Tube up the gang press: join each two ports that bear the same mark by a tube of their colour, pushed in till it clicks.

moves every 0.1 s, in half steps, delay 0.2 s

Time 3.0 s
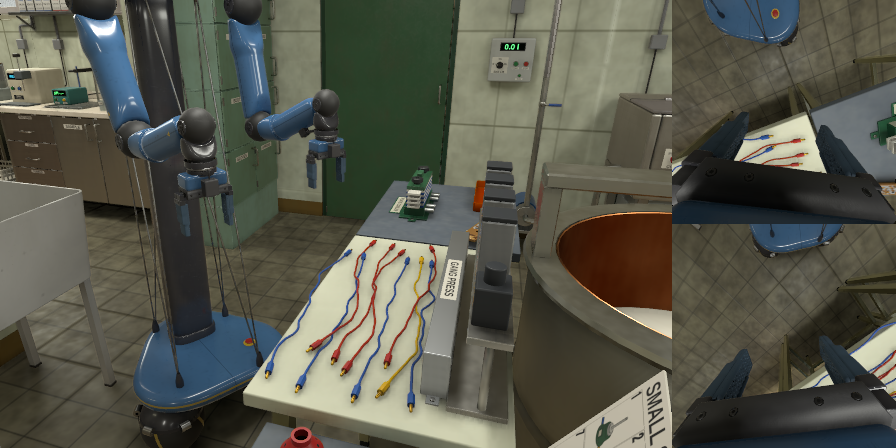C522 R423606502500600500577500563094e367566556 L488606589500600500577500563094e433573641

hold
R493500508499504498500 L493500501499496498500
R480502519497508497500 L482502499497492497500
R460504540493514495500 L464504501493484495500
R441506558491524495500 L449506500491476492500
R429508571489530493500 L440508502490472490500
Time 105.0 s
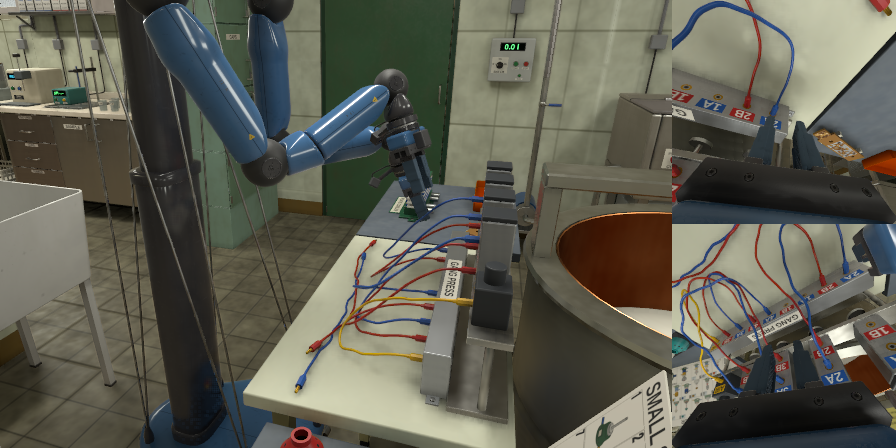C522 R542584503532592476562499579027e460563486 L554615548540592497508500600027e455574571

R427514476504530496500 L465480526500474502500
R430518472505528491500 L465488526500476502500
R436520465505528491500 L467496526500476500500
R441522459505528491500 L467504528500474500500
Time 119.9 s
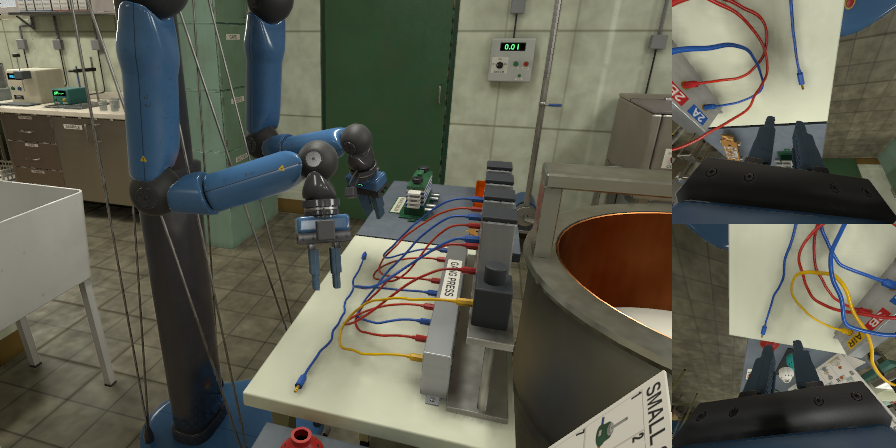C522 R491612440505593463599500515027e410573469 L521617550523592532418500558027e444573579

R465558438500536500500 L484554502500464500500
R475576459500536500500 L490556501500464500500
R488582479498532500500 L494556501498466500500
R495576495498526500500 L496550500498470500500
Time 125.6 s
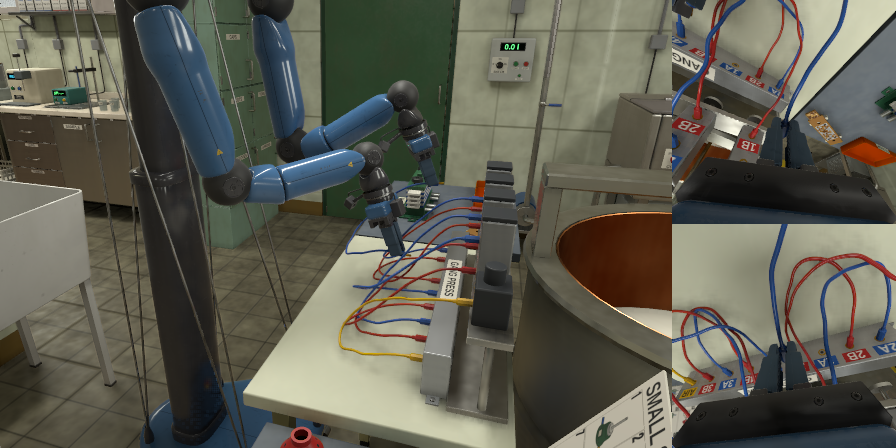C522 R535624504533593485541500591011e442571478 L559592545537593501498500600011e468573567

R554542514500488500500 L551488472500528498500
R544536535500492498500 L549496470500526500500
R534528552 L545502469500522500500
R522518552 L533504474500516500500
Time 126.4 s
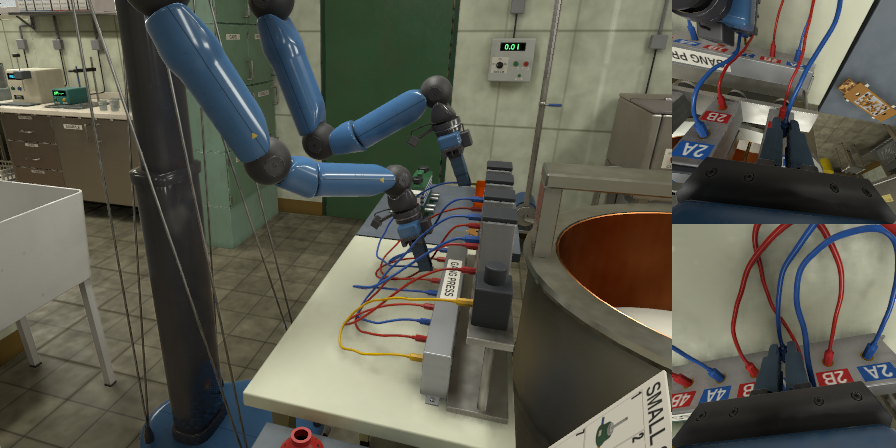C522 R552638514536593489530500595011e461563487 L576590535536593489530500595011e485568562

hold
hold
hold
R508500499 L510500499
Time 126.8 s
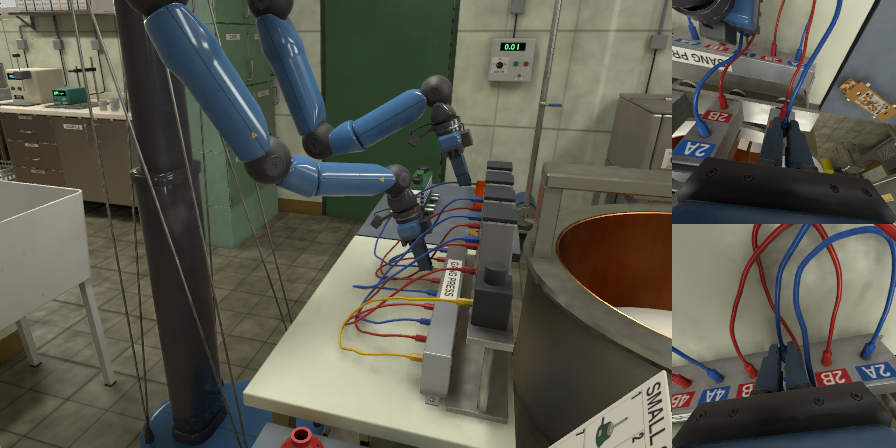C522 R552638515536593489530500595011e461563487 L576589535536593489530500596011e486568562

R516500496 L518500496
R520500496 L521500493500500498500
R522500495 L521500493
R521500493500500498500 L521498493
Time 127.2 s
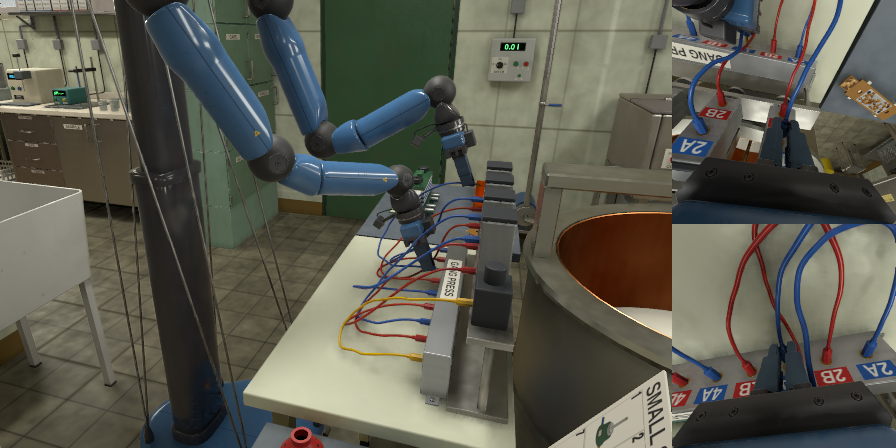C522 R554638514536593489530500595011e463562488 L578590534536593489530500596011e487568561

R519500494 L519500494500500498500
R523500493 L525500493
R529500491500500496500 L529500493498500496500
R531500490 L533500492
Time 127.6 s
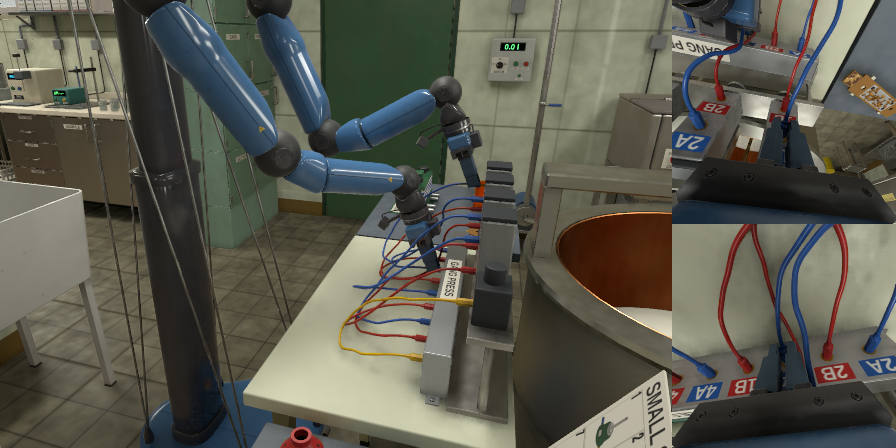C522 R557638513536593489530500595011e467559488 L581590533536593489530500595011e490566560

R537500490499500494500 L537500492499500494500
R543500487 L543500489
R549500486 L547500489
L541500489497498492500
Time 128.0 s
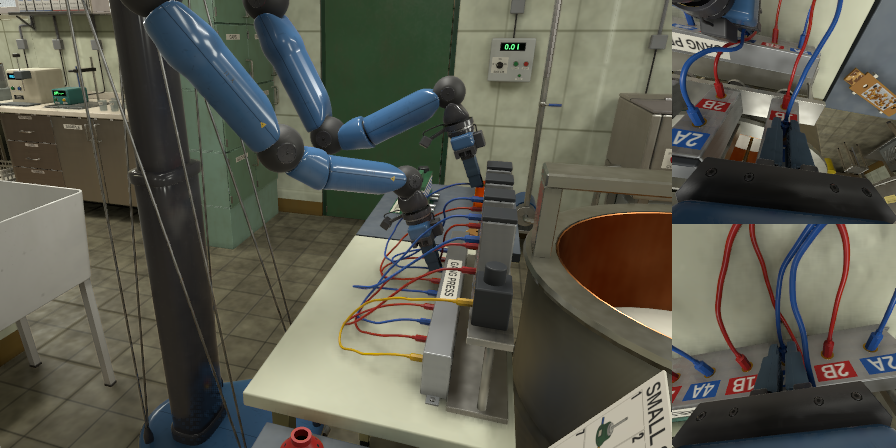C522 R558638513536593489529500596011e470557489 L583590532535593489530500595011e493565560

hold
hold
R520498496 L520498496
R502498500499502492516 L500498500499500490516
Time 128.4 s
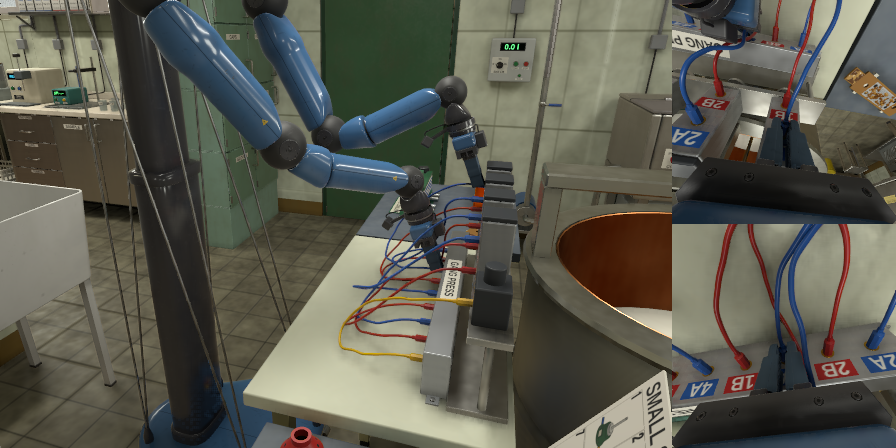C522 R559638513535593489529500596011e472556489 L584590532535593489530500595011e494564559

R498496500 L496496500499500492500
hold
R502498498
hold
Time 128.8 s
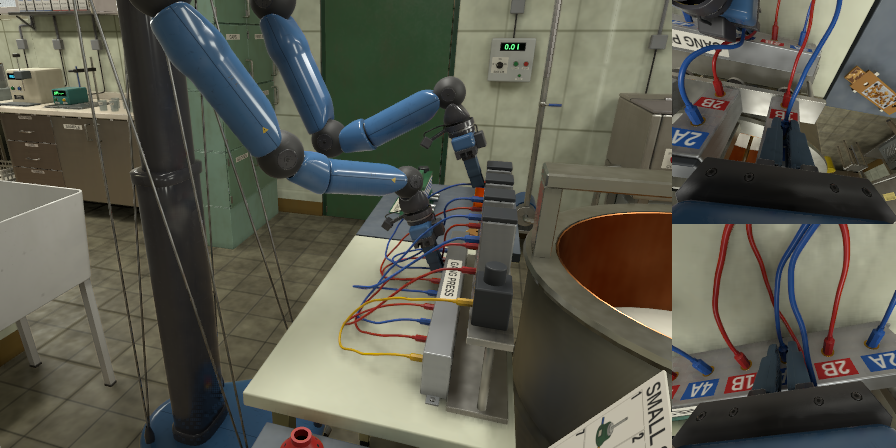C522 R559638512537592489530499595021e467560488 L584590532537592489530500595011e491566560

hold
R498498500 L500500500
R490486503 L492490503
R480472504 L481478506500498500500
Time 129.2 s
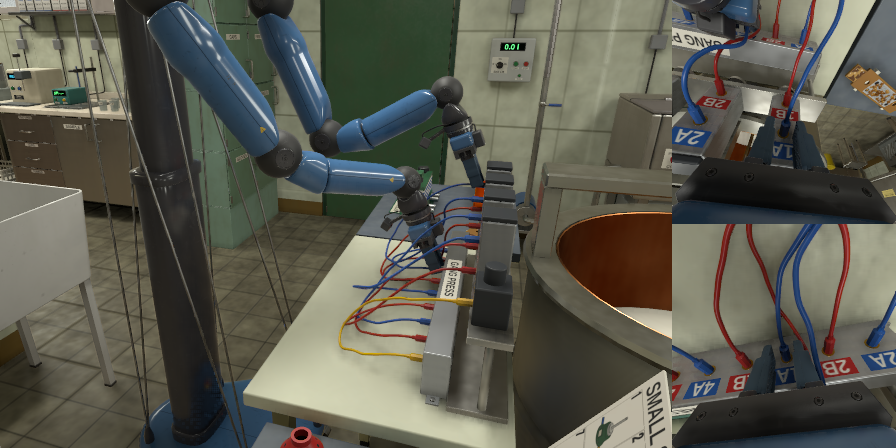C522 R559638512538592489530499595027e467559488 L583589532538592488530500595027e490566560

R468454506 L465468512
R459440507 L448466518500498502500
R452428504500500502500 L433474526
R450420500 L421484531500500504500
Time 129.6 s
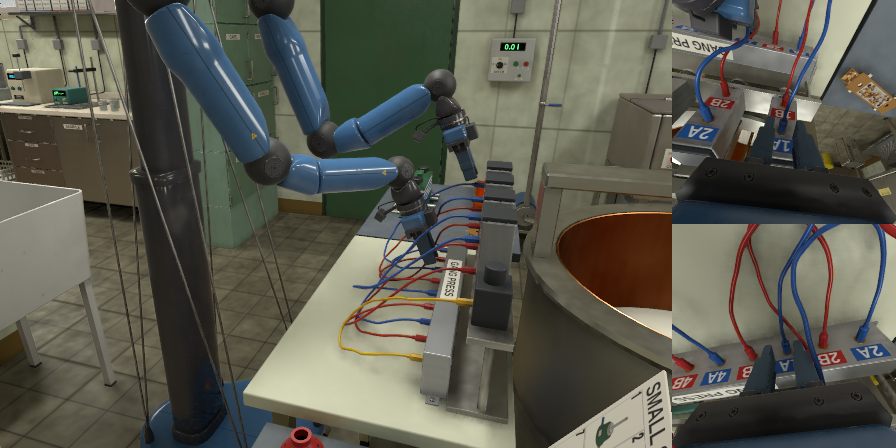C522 R554630514538592489530499595027e461563486 L578584534539592488529500596027e488567561

R449418498500500504500 L417494534
R447420498 L418502538502500504500
R441426493500502504500 L420512540502498504500
R432438486500504504500 L422520541500494504500
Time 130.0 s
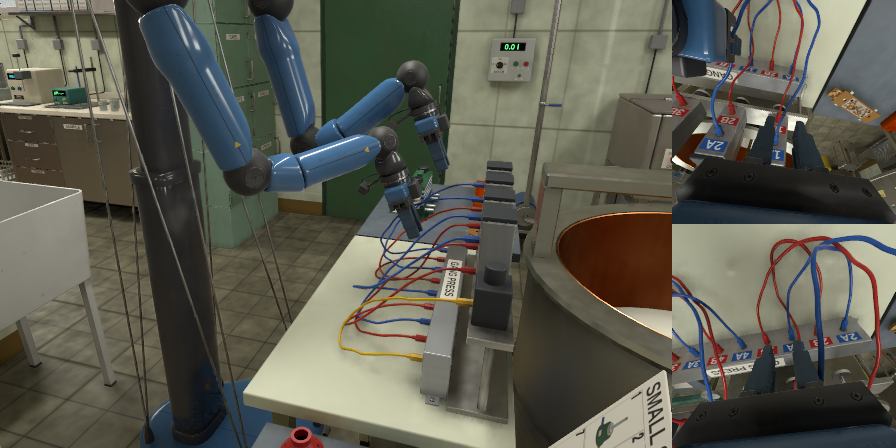C522 R543613514537592489530499595027e452568483 L561581541537592489529500596027e477571565

R421460475500506504500 L424528541500492504500
R412480468500508504500 L424532541502490504500
R409492462501510506500 L426532543502490504500
R409496460501512506500 L426532543501492506500
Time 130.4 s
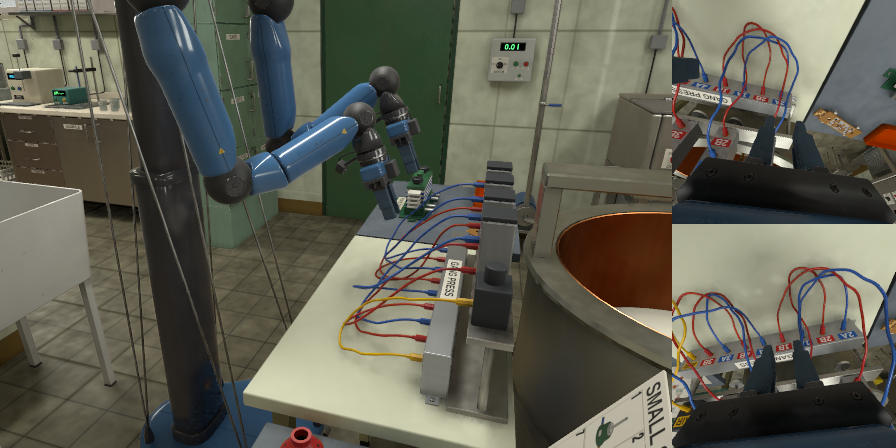C522 R527601510534593489533499594027e442571479 L544586550535593491524500597027e460574570

R409498462501512506500 L426534541500492504500
R409500462501512506500 L428532541500490504500
R417500465500510504500 L436528538500490504500
R430500472500508504500 L447524530502492504500
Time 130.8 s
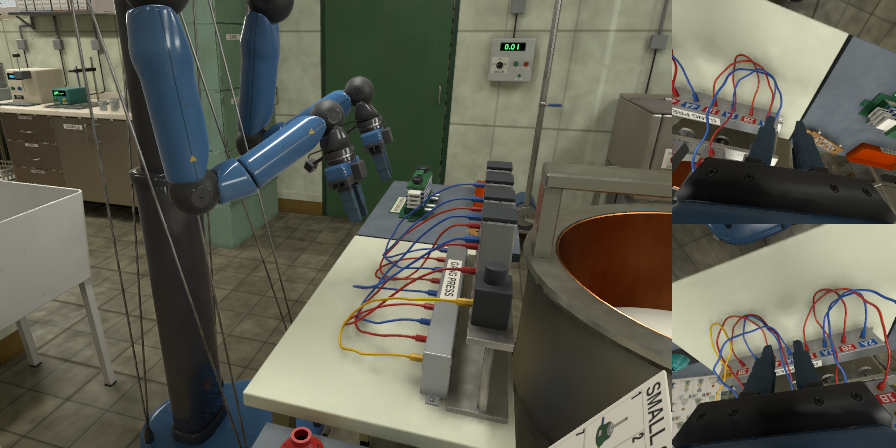C522 R507600501530595487541499591027e428574471 L527593560533594494518500598027e439572573

R454500481500506504500 L466516520
R477500489500504502500 L485508510
L495504505
hold
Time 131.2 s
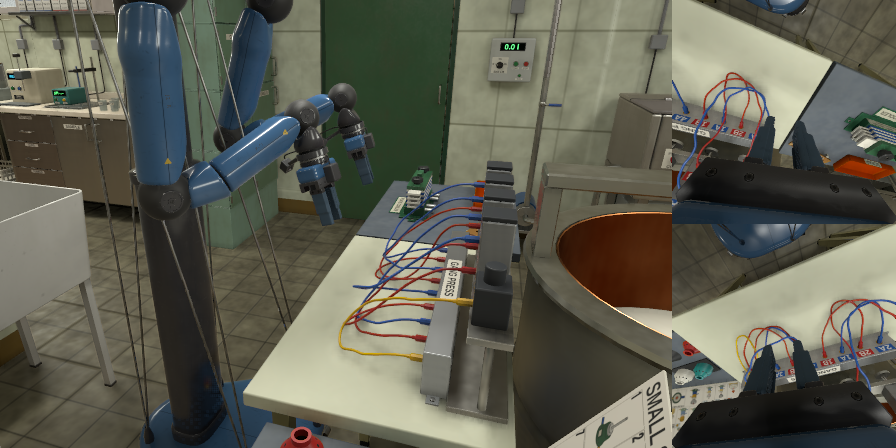C522 R494600496527595486546500589027e416573464 L517598565531595496513500599027e425568573

hold
hold
hold
hold
